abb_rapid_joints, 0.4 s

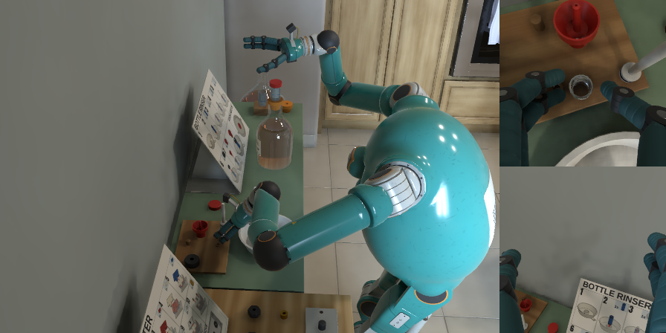R joints 67 49 2 130 52 -75 110, 521 -137 492, 83 55 -7, 55 -82 16, 126, tips 0 -75 146, 12 74 147, -12 74 147. L joints 72 61 -71 121 -146 72 -10, 524 164 44, 61 -4 -79, -8 -100 -1, 36, tips 0 27 146, 12 -26 146, -12 -26 147. Torso joints 453. Base. Camera -11 1469 1269, 27 -77 -57, -95 -32 -1
T_ROB_R: MoveAbsJ [67.0,48.7,2.5,129.7,52.4,-75.2,109.8], vmax, fine, tool0;
T_ROB_R: g_MoveTo 126.1;
T_ROB_R: Set_thumb [0.0,-74.9,145.6];
T_ROB_R: Set_index [11.5,73.6,146.7];
T_ROB_R: Set_middle [-11.5,73.6,146.7];
T_ROB_L: MoveAbsJ [72.2,60.8,-71.3,120.7,-146.2,72.1,-9.8], vmax, fine, tool0;
T_ROB_L: g_MoveTo 36.0;
T_ROB_L: Set_thumb [0.0,27.3,145.8];
T_ROB_L: Set_index [11.5,-25.9,146.4];
T_ROB_L: Set_middle [-11.5,-25.8,146.6];
Set_torso [452.9];
Set_base [0.0,0.0,0.0];

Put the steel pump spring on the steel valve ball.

T_ROB_L: MoveAbsJ [72.2,60.9,-71.3,120.7,-146.2,72.1,-9.8], vmax, fine, tool0;
T_ROB_L: g_MoveTo 23.2;
T_ROB_L: Set_thumb [0.0,19.1,145.8];
T_ROB_L: Set_index [11.5,-19.7,146.4];
T_ROB_L: Set_middle [-11.5,-19.2,146.6];
